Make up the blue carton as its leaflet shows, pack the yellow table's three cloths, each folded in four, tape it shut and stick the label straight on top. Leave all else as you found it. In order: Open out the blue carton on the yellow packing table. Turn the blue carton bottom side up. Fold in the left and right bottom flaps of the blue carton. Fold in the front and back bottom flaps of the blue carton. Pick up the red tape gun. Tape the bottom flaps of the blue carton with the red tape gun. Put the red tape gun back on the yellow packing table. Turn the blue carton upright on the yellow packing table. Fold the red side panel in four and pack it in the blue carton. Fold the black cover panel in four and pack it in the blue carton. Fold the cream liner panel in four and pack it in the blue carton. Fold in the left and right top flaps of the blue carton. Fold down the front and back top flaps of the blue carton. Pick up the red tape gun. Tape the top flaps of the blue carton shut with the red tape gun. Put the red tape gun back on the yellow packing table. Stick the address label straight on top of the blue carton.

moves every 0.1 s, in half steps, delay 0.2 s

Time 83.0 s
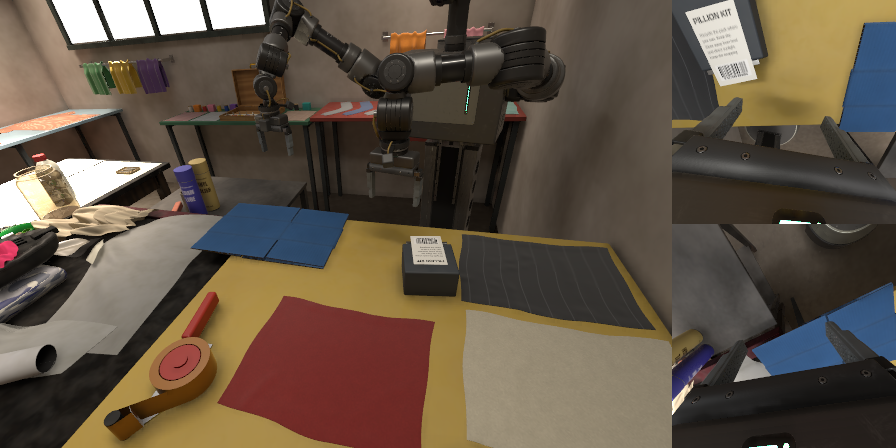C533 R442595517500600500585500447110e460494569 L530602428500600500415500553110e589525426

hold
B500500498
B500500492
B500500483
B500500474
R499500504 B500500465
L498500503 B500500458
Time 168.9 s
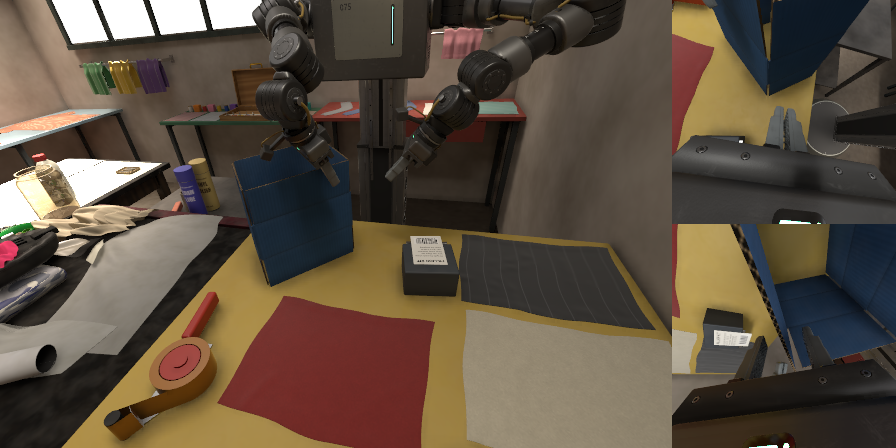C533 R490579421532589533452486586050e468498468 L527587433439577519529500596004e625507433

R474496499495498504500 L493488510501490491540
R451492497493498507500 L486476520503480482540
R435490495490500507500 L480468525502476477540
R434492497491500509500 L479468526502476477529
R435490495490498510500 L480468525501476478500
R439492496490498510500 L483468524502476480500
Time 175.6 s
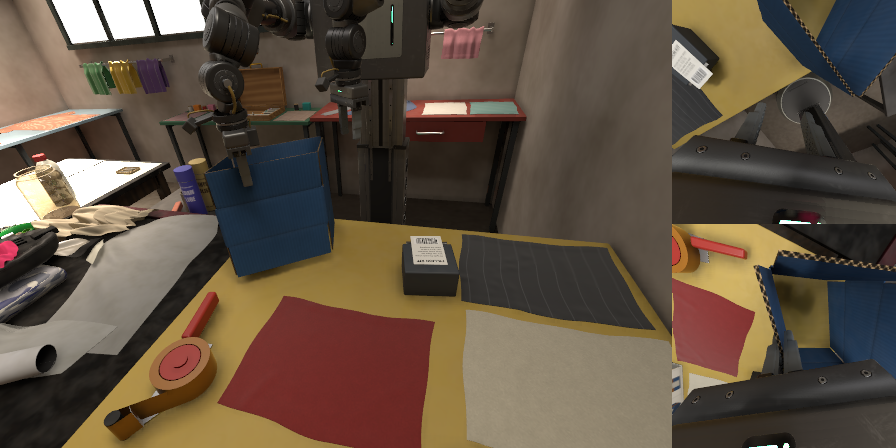C533 R447576413500600500466500594003e442488473 L506567459500600500450499587050e557475435

R570498484500478500500
R565500485500480500500
R544512490
R517524497501496498500
R502530501
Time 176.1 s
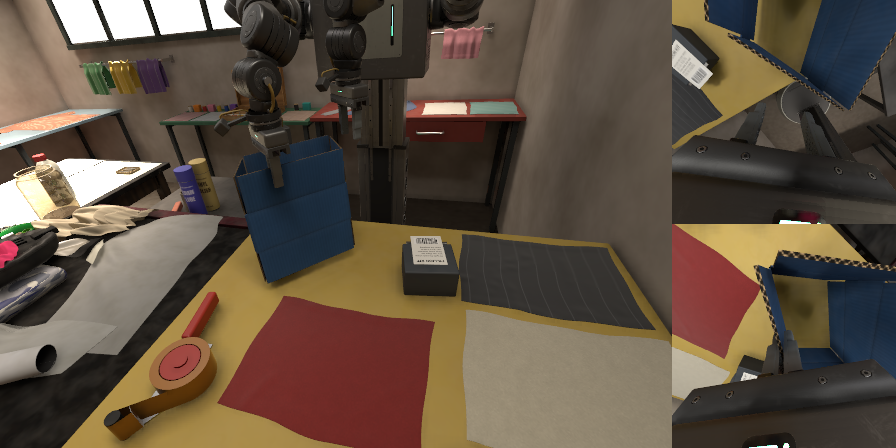C533 R463577409500600500450500587003e455490470 L506567459500600500450499587050e557475435

R498528503
R507520507500500500500
R519506511
R527500514
R527498514 L502500501
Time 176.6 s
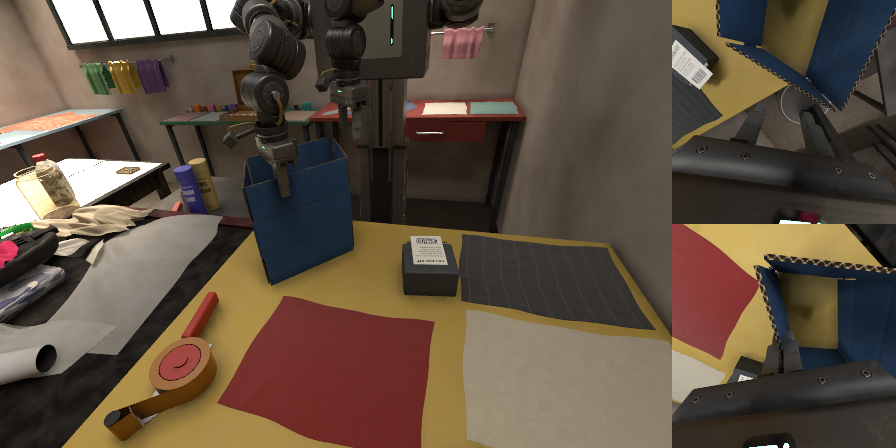C533 R465582410500600500450500587003e456493469 L505567459500600500450500587050e557475435

R516500509
R505500503
hold
hold
hold
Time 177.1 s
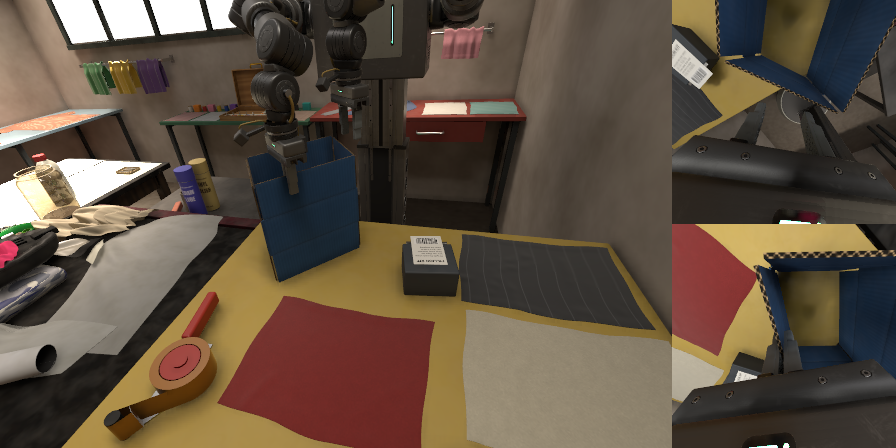C533 R469582412500600500450500587003e455492469 L506567459500600500450499587050e557475435

R502490501
R497482500
R481484492
R466494486
R455500480
R452500481
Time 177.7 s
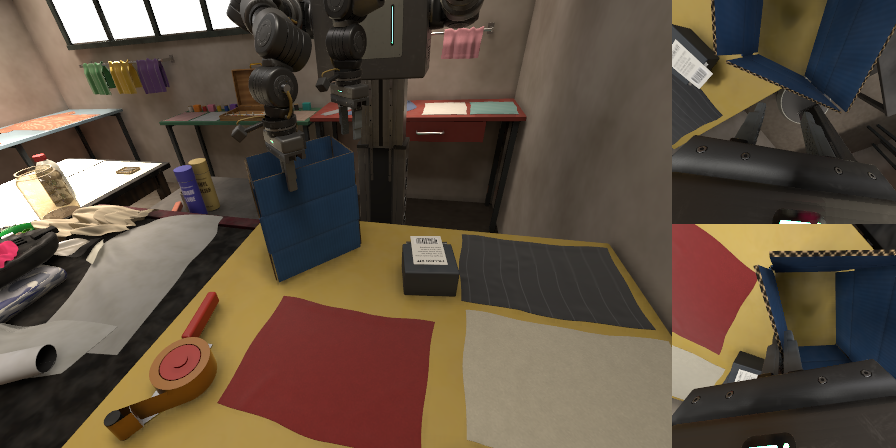C533 R467580411500600500450500587003e455491470 L506567459500600500450500587050e557475435

R454500479
R457502481
R474510489
R491518496
R508516506
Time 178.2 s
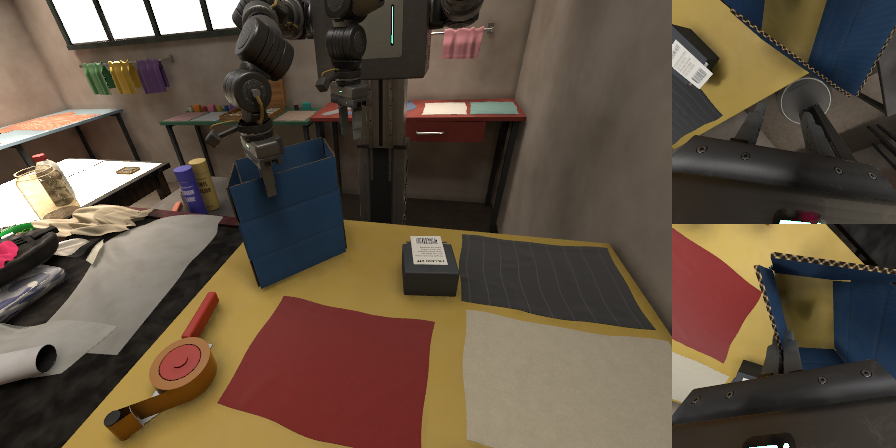C533 R455580406501600501450500587003e458497469 L506567459500600500450499587050e557475435

R519508511
R524502515
R527502517
R527502517
R525500513
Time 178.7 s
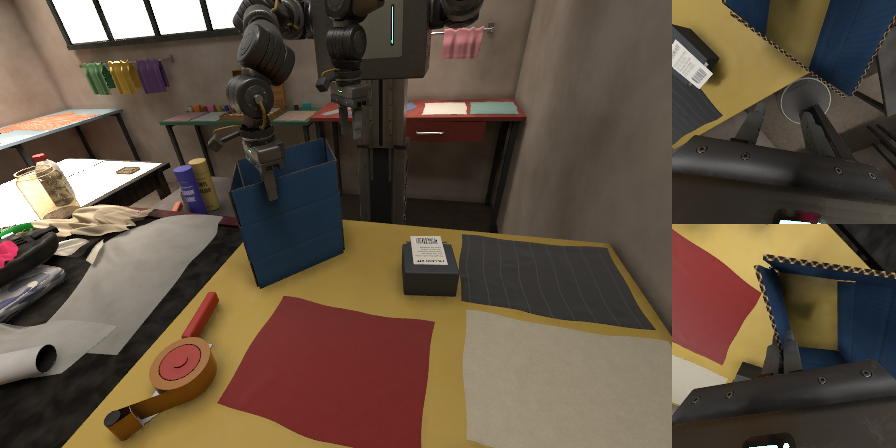C533 R458582408500600500450500587003e455495469 L506567459500600500450499587050e557475435

R517500507
hold
hold
hold
R502500501500500500537
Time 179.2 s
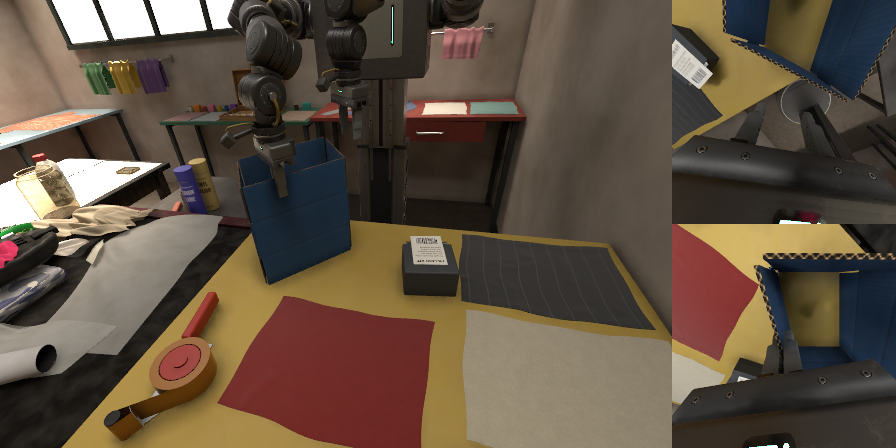C533 R463582410500600500450500587003e454494469 L506567459500600500450499587050e557475435

hold
hold
hold
hold
R499500502
hold
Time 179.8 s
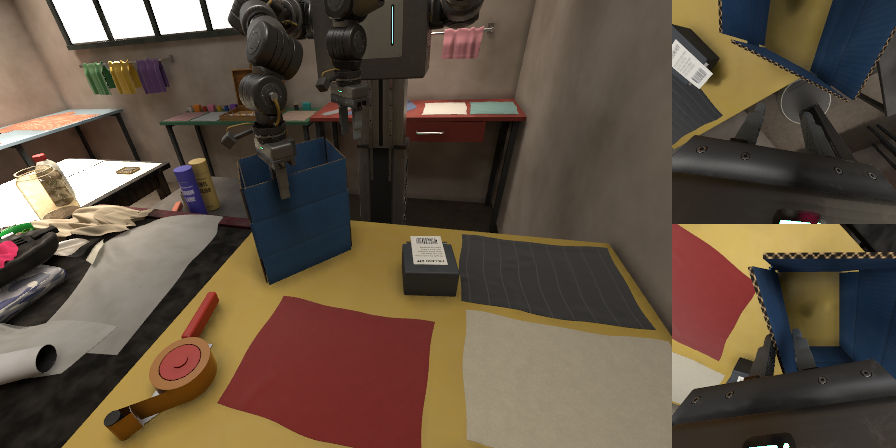C533 R463582410500600500450500587038e454494469 L506567459500600500450499587050e557475435

hold
hold
hold
R500484500500500500510
R500454500
R500430500
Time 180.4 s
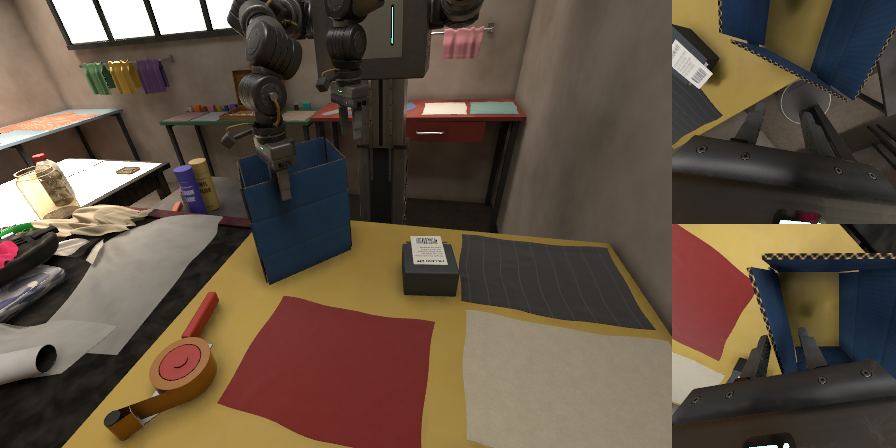C533 R463582410500600500450500587040e454493470 L506567459500600500450499587050e557475435

R500420500
R499440502
R500468500
hold
hold
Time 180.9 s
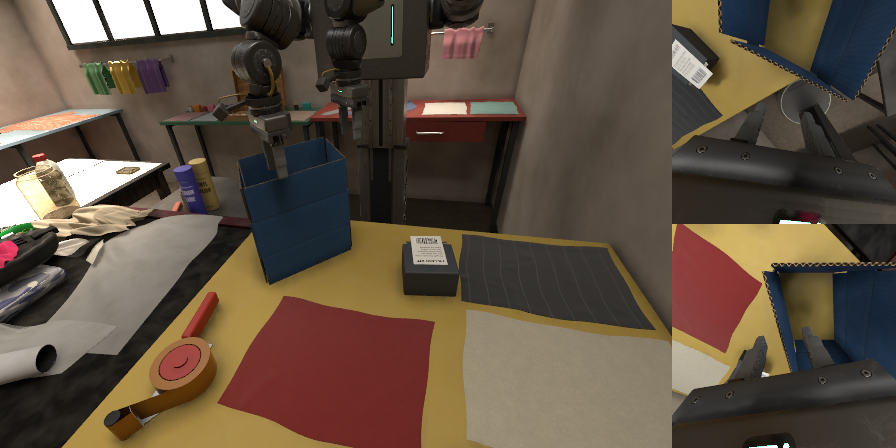C533 R463567410500600500450500587050e453483471 L506567459500600500450500587050e557475435

R500500500
R496500502500500500510 L500500500500500500510
R465498507 L496500499
R431498510 L490500497
R409500511 L485500497
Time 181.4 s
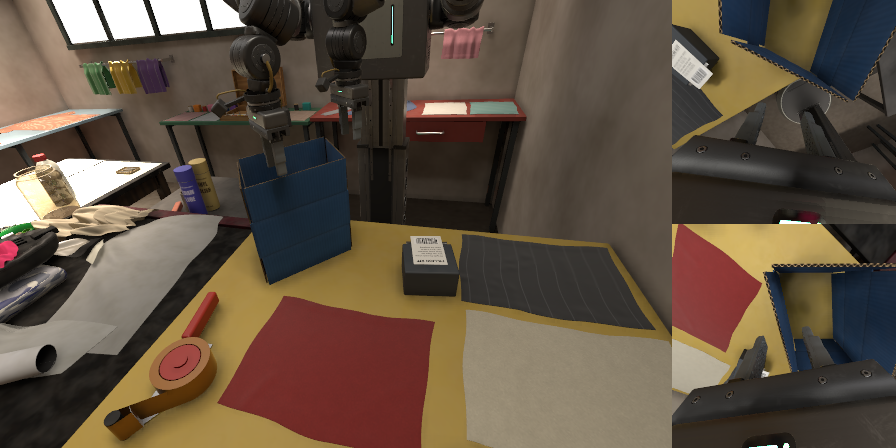C533 R462567410500600500450500587054e451483471 L506567459500600500450499587060e557475435

R405502513 L482500497
R407502512 L485500497
R410500512 L488500496
R412498513 L490498497
R416498511 L490498497
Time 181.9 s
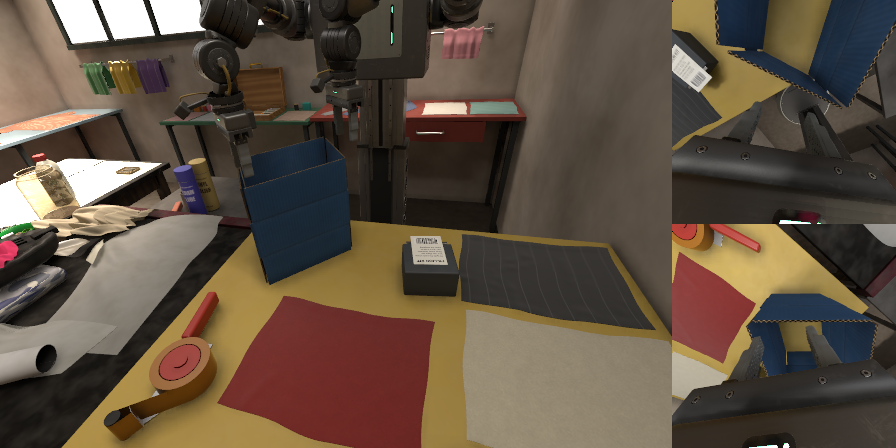C533 R439567413500600500450500587060e438483475 L502567458500600500450499587060e554475436

R444500506 L491500499
hold
R499500502
hold
hold
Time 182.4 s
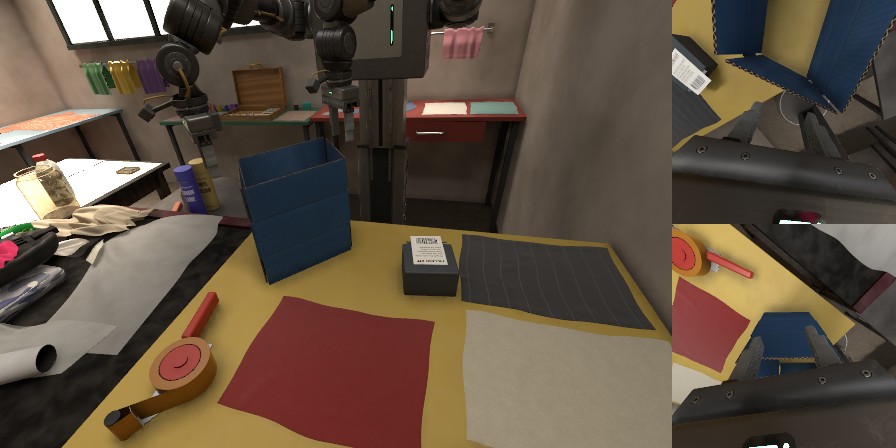C533 R425567415500600500450500587060e433483476 L500567458500600500450500587060e553475437

hold
R508514506 L500514500
R516530512498502499500 L504526498500502500500
R524538515 L507534497
R526534516500502500500 L503532495500502500500
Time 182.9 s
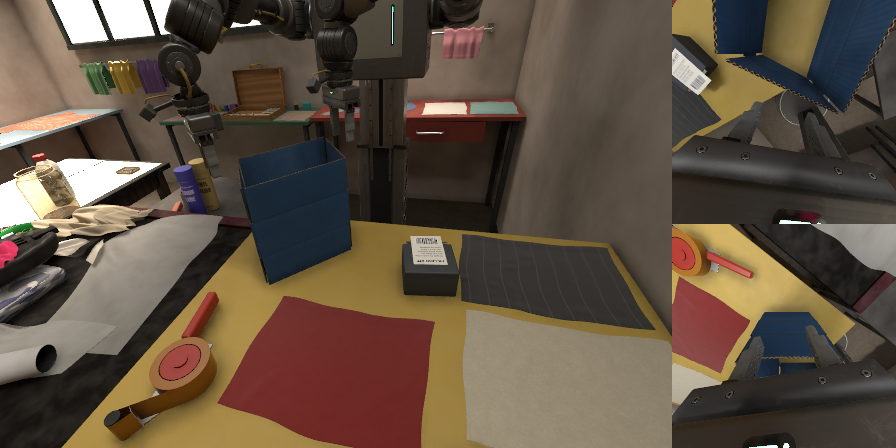C533 R426569416500600500450500587060e431484477 L500569457500600500450499587060e553477436

R532522518 L490522490
R533508519 L476508485
R532500518 L470500483
R526500516 L472500487
R524502515 L475502487e480498510
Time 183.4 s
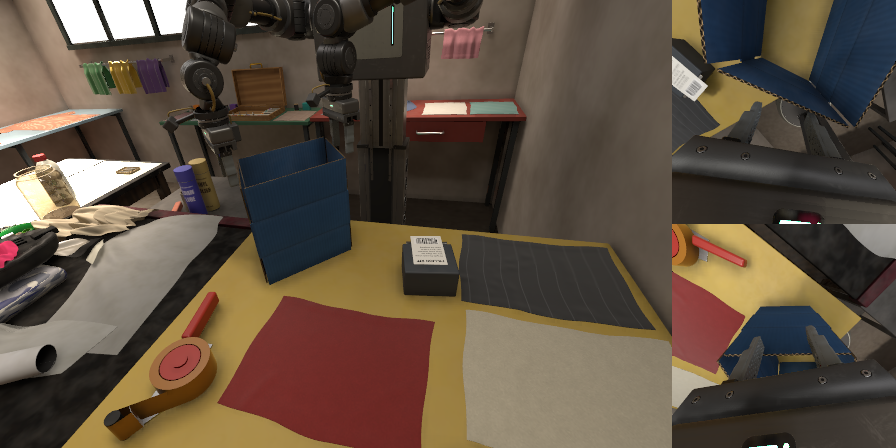C533 R434574420500600500451500587060e427485479 L497574454500600501452499587060e551481437

R527502514 L476502485e479496512
R533508516 L471508482
R538514520 L464514482
R538522522 L462520480
R533526519 L464524482
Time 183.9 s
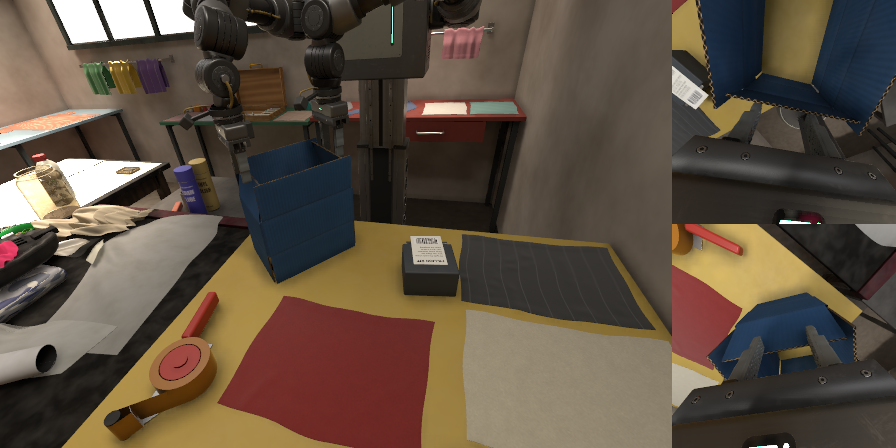C533 R441575424500600500451500587060e425485480 L491576451500600501451499587060e545482439

R521520512 L477518488
hold
hold
hold
hold
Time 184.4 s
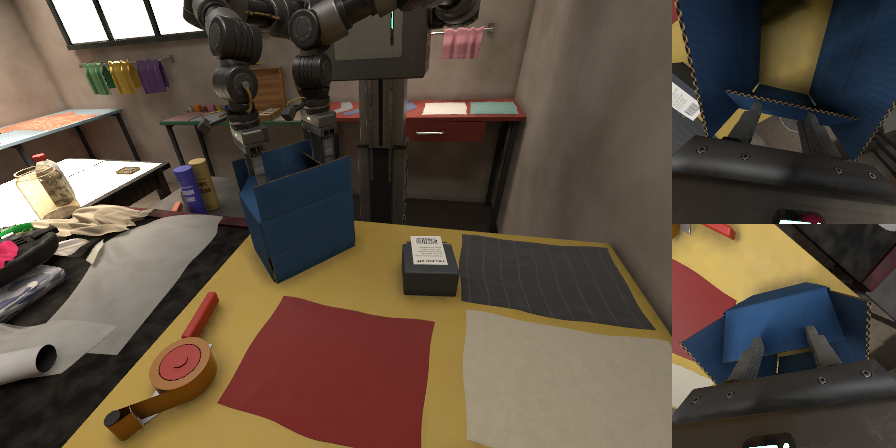C533 R446579427500600500451500587060e424486480 L485579448500600501451499587060e541485441

R502502501
R507510505 L493508495
R517524510 L484522491
R523538512 L477536488
R522544511 L478544489
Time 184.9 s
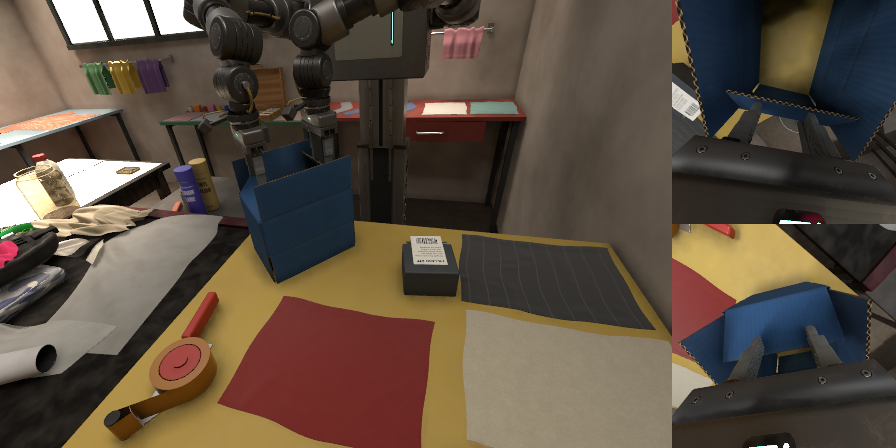C533 R447580427500600500451500587060e424488480 L485580448500600500451499587060e540486442

R514546508 L483550490
R509550504e505526493 L489552495
R504542501 L494542498
R503524500 L497526500
hold
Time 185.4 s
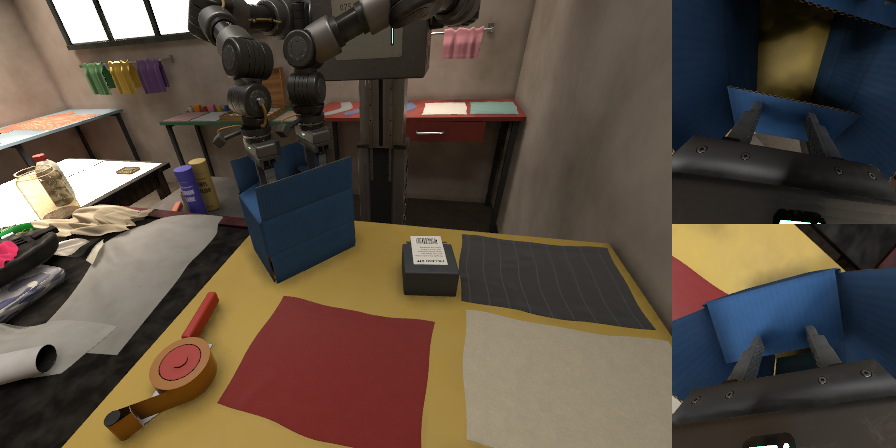C533 R451590430500600500451500587060e426494478 L481590445500600499451500587061e535494444

hold
hold
R498516499 L500520503
R497530498 L502532504
R493538495 L507540507
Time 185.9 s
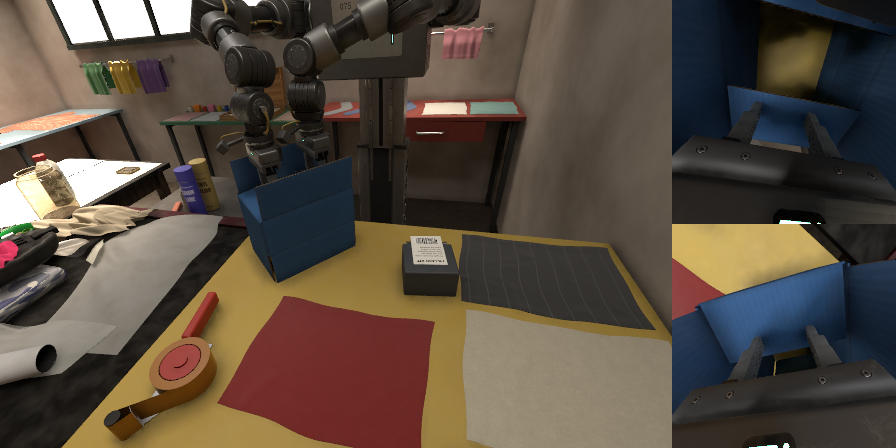C533 R451593430500600500451500587060e426495478 L480592445499600499451500587060e535495444

R490534493 L510536507
R492522494 L508524506
L505512503
L503504502
hold
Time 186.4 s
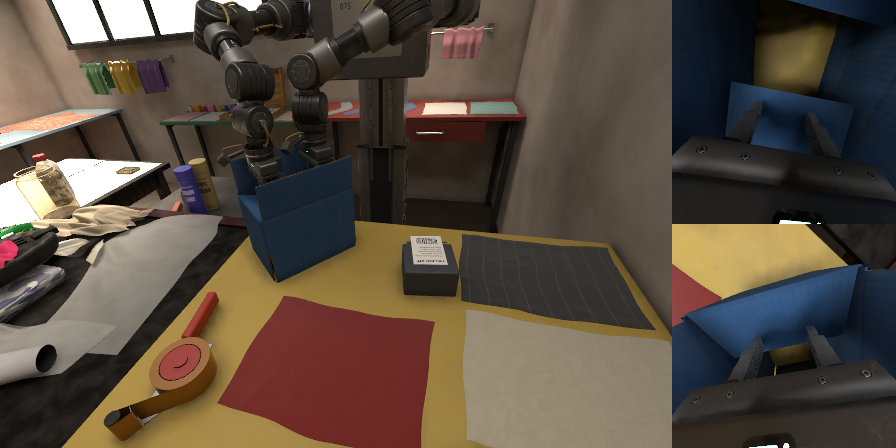C533 R450599429500600500451500587060e427499478 L481599446499600500451499587060e536500444

hold
R491512496 L508514506
R484522491 L516524509
R486520492 L514522508
hold
hold
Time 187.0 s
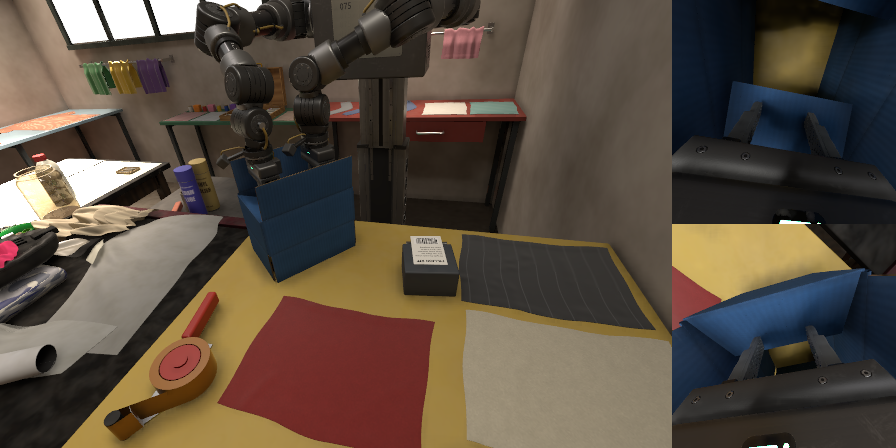C533 R449601428501600500451500587060e428501477 L483601447499600500451499587060e537502443

hold
R502490504 L495490497
R510480507 L489480495
R511470508 L486470492e488474506
R511472508 L489472495
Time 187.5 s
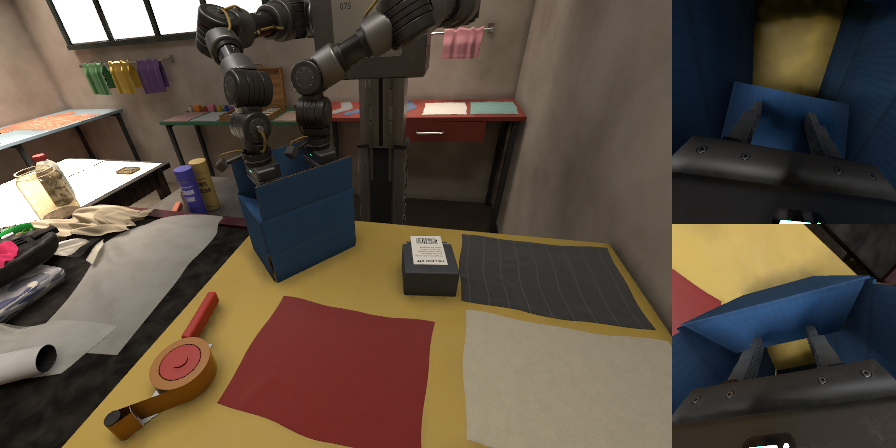C533 R449600428500600500451500587060e427500478 L482600446499600501451499587060e536500443

R507482505 L492482497
R504494501
L500500500
hold
hold
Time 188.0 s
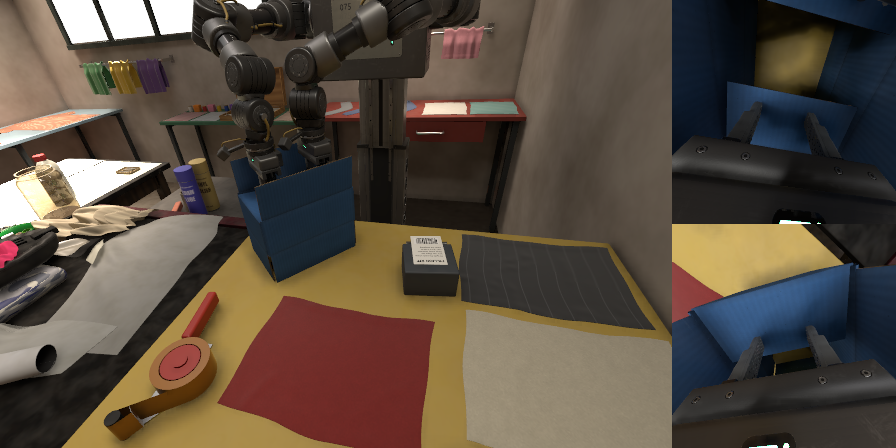C533 R451596429500600500451500587060e426497478 L481596446500600500451500587060e535497444

R502488501 L498486499
R502476501 L498476499
R502478501 L498478499
hold
hold
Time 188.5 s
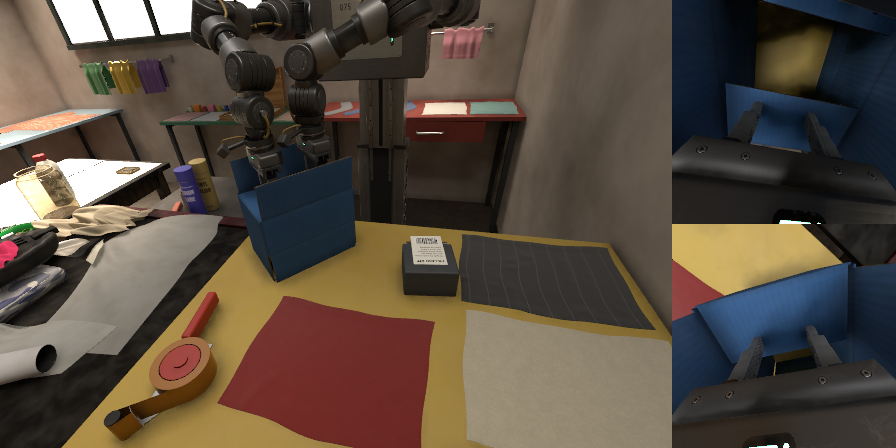C533 R451593429500600500451500587060e426495478 L480593445500600500451500587060e535495444

hold
hold
hold
R501502498
hold
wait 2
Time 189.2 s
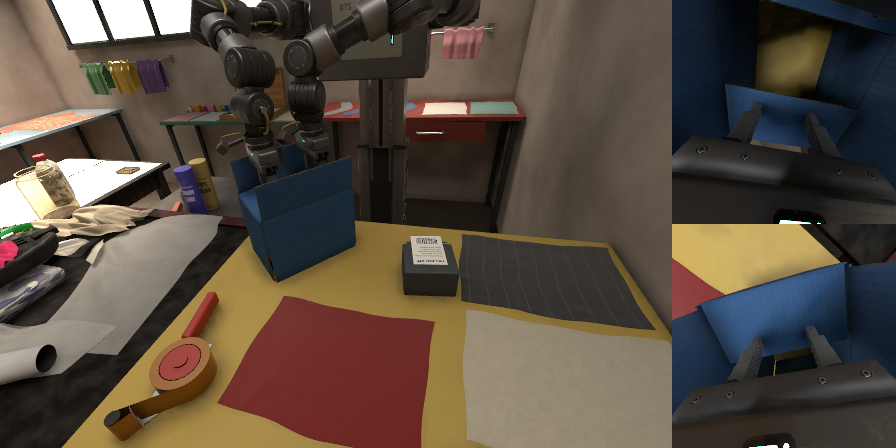C533 R451592430500600500451500587060e426495478 L480592445500600500451500587060e535495444

R498486499 L502486501
R497474498 L503474502
R497476498 L502478501
L502490501
hold
hold
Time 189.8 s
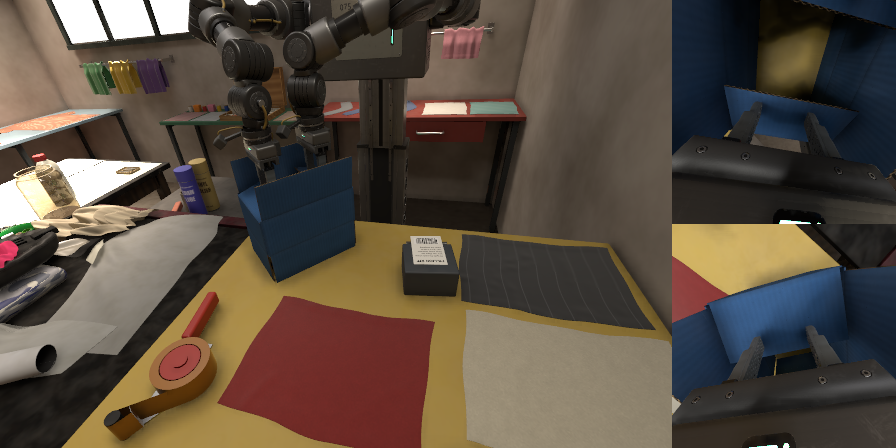C533 R451588429500600500451500587060e425493478 L481588446500600500452499587060e536492443

hold
hold
R502524501 L498526499
R502548501e509526494 L498548499
R494560498 L505560503
R484556491 L513556507
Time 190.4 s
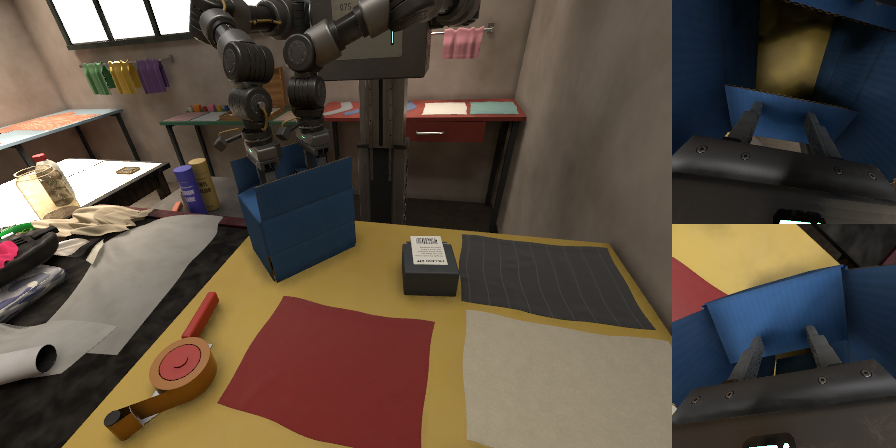C533 R451593430500600500451500587060e426495478 L481593446500600500451500587060e535496444

R479548488 L522548511
R475538487 L527538514e513516492
R483520490 L522522511e507508493
R491508496 L511510505
hold
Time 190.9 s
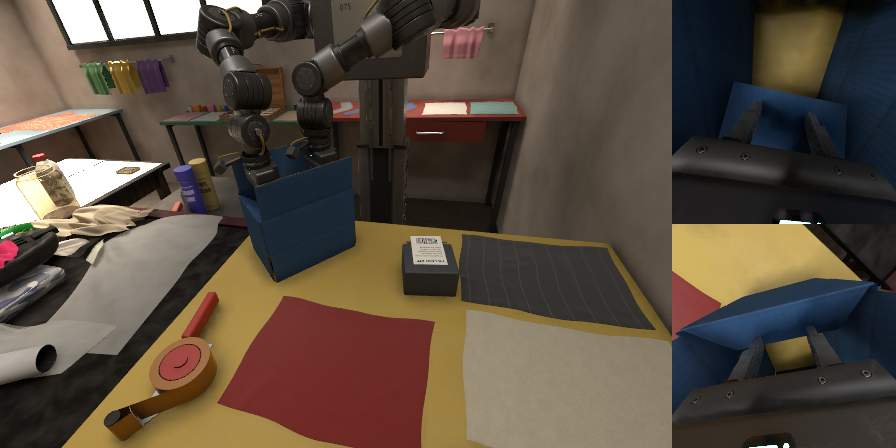C533 R447604427501600500451500587060e428503477 L484603448499600500451499587060e537502443

hold
hold
R489506495 L509506504
R484510491 L516510509
R486508492 L514510508
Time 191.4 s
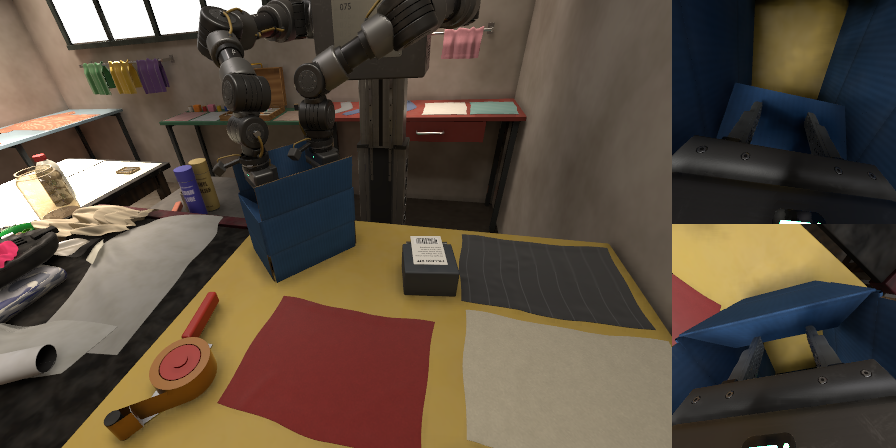C533 R446604427500600500451500587060e428503477 L485604448499600500451499587060e538502442

hold
hold
hold
R491504496 L511504505
R486506492 L516506509
R489506492 L514506508
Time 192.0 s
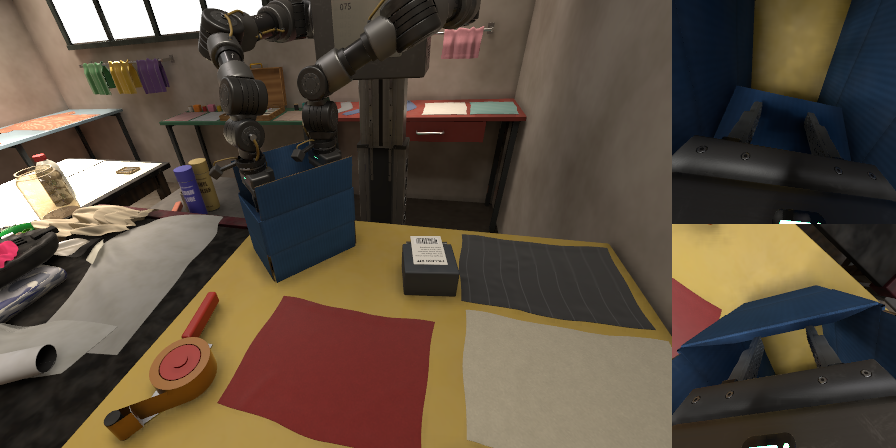C533 R445605426500600500451500587060e429504477 L487605449499600500451499587060e539503441

L508504503
hold
R497500500
hold
R505496503 L497498498
R516490509 L486492492
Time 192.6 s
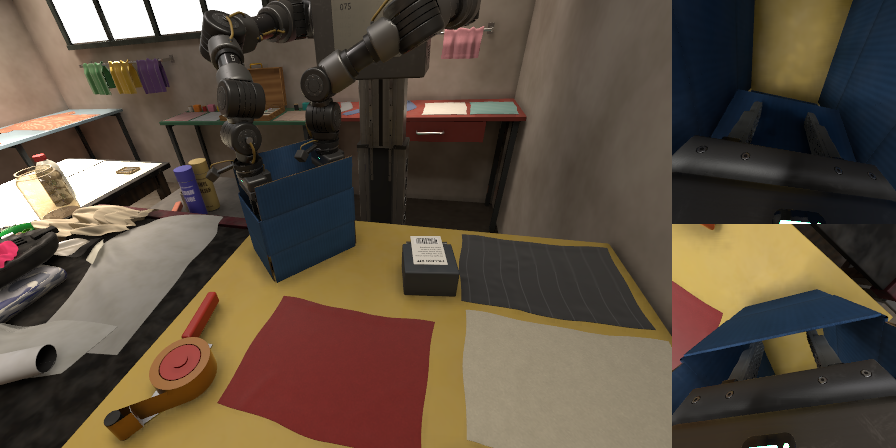C533 R443606425500600500451500587060e429505477 L488606450499600500451499587060e540504441

R525482513 L477484488
R528474515 L472476485
R527468514 L473468486
R522464514 L477462488
R517460510 L484460491
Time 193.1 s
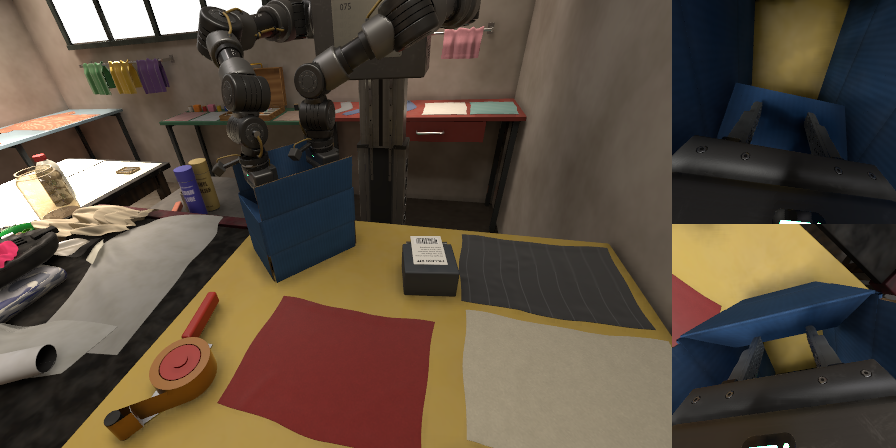C533 R448602428500600500451500587060e427501477 L484602447500600501451499587060e536501443

R513456507 L487456493
R508464503 L495464497
R504482501 L498482499
R502496501
hold
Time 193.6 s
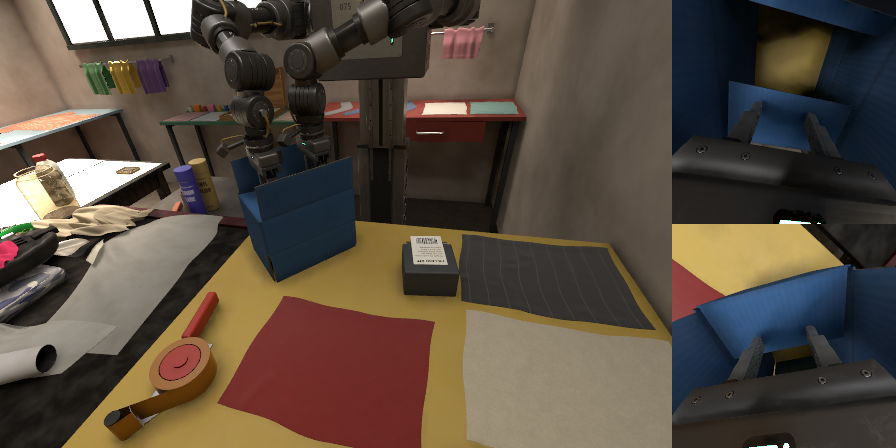C533 R451593429500600500451500587060e426495478 L480592445500600500451499587060e536495444

hold
hold
hold
R502498501
hold
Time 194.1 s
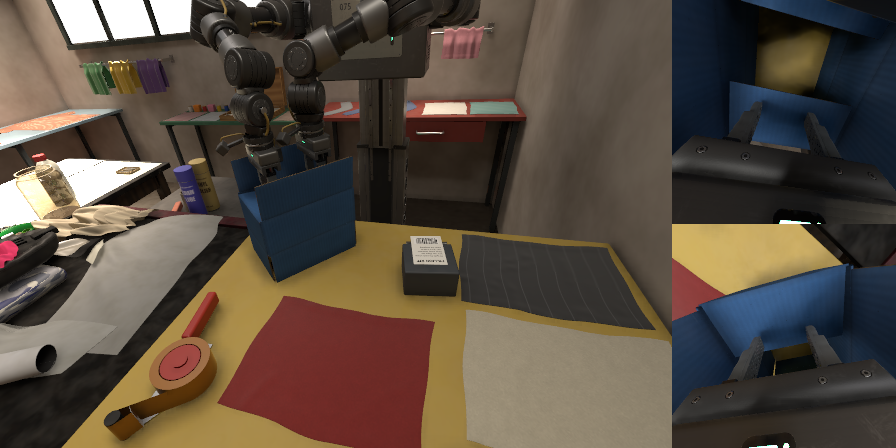C533 R451593429500600500451500587060e426495478 L480592445500600500451499587060e536495444

hold
hold
R496476499 L503476502e503474500
R492454497 L508452506
R491440496 L511440505
R492446497 L511446505
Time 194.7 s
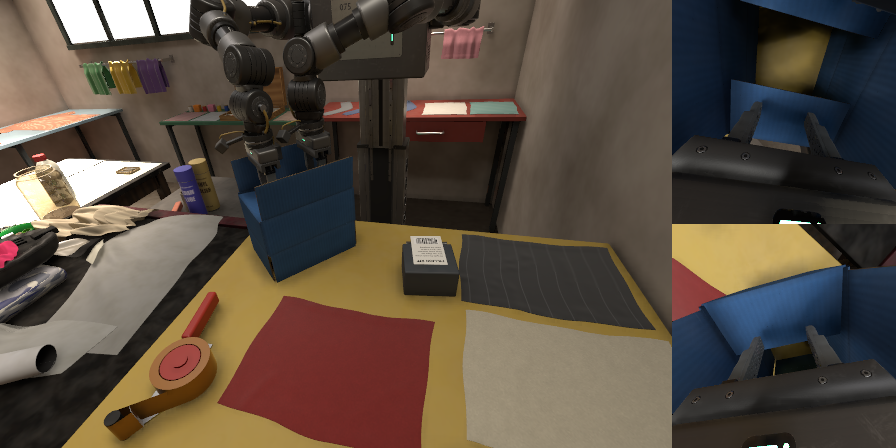C533 R450588429500600500451500587060e425492479 L481588446500600500451499587060e536491443

R495462497 L508464503
hold
L500500500
L498500499
hold
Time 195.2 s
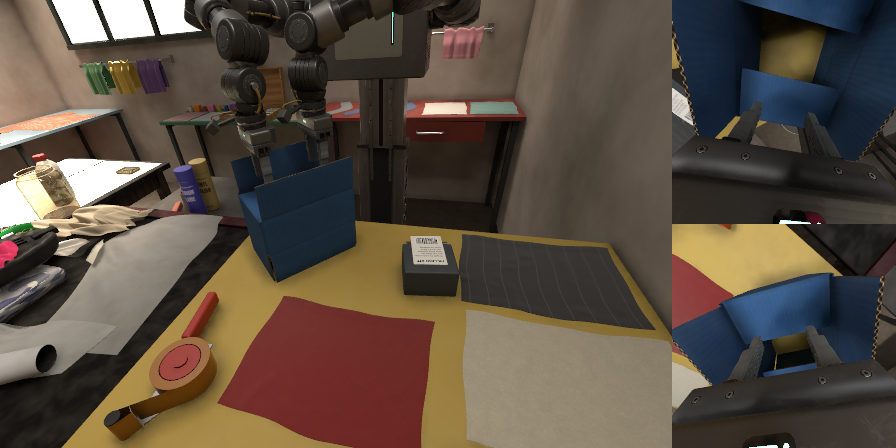C533 R449580428500600500451500587060e424487479 L482580446499600500451499587060e539486442

R500492503500508497510 L500492500499500502470
R501476506499518492500 L501480498497500505500
R500466507497528488500 L498470496494500508500
R499462509495530487500e461480526 L498466496493500510500
R500464507495530487500e460486528 L498466496495498511500
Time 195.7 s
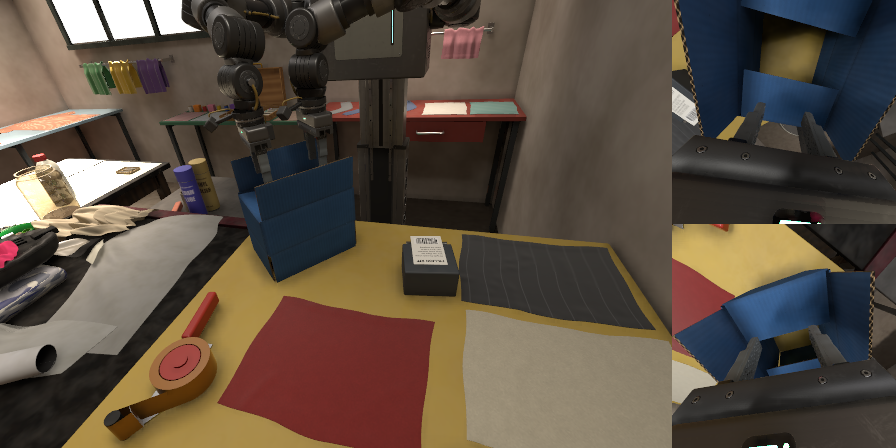C533 R449577429505600499461503592070e420486482 L482577446497600498451500587037e541484442

R500462507498532486500e463488528 L498466496496498509500
R501464508498532486500 L499466494496498509500
R501462508498530486500 L499466494494500508500
R498470513496530485500 L500472493493500510500
R495484521496532485500 L502484487493500510500
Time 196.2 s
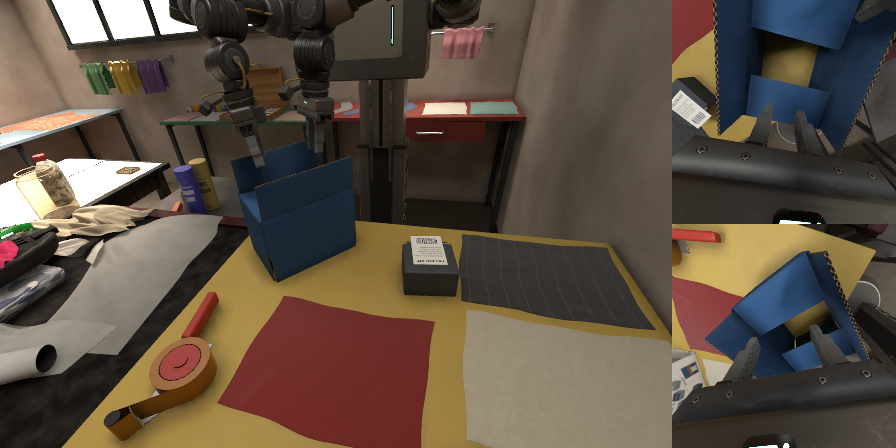C533 R449567431515599493489509599070e411483489 L482568444488599493450500587030e546478440

R493496527496532485500 L504492481495498511500
R493500530496532485500 L505496479496498509500
R493498530498532486500 L505496479496498509500
R492498531498532486500 L505496479493500510500
R492498531496532485500 L508496479493500510500e527492490
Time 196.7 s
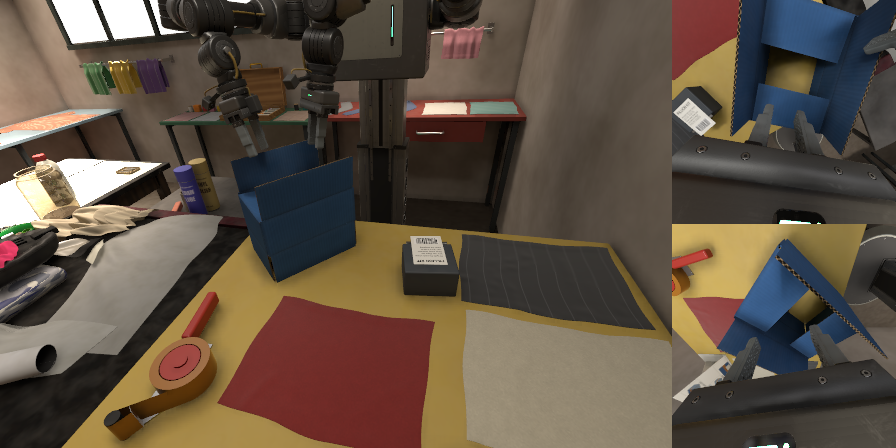C533 R448565438524596483519512597070e398487500 L482566440480597488449500586030e553477437

R491498530496532485500 L508496479495500511500e527494490
R491498530496532485500 L505494479495498511500e528500488
R492500529498530486500 L507496480496498509500
R492500529498530486500 L506496477494498508500
R492498529496532485500 L506496477493500510500
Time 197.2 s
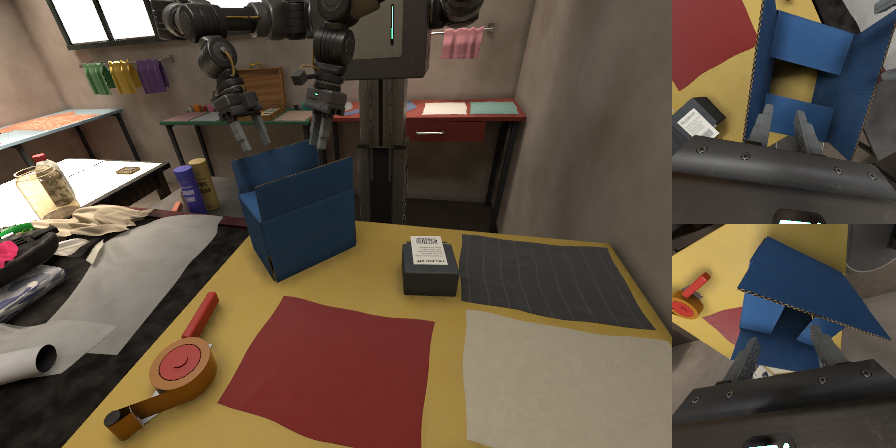C533 R445565445530591472547511588070e388492512 L484565435471594483449500586030e559477434

R491498530495532487500 L505494479495500511500
R491498530495532487500 L507494480495498511500
R489498532498532486500 L507494480493498510500
R489498529496532485500 L507496480493498510500
R489498529496532485500e481510550 L505494479495500511500
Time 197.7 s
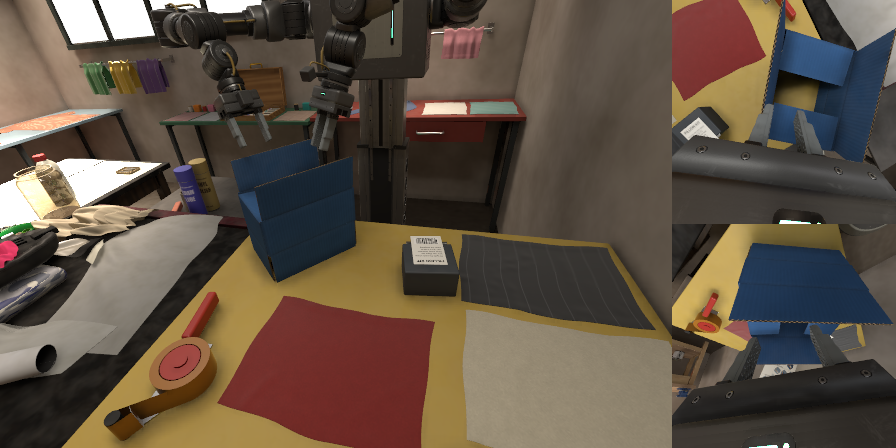C533 R443564453531586461571506570070e381497526 L486563429464590477448500585030e566478431

R489498529496532485500e483504552 L505496479496500509500
R493510520498524489500e487510535 L504506484495500507500
R501534506 L503528492
R506554492 L500546500
R508560486500500500500 L497552500
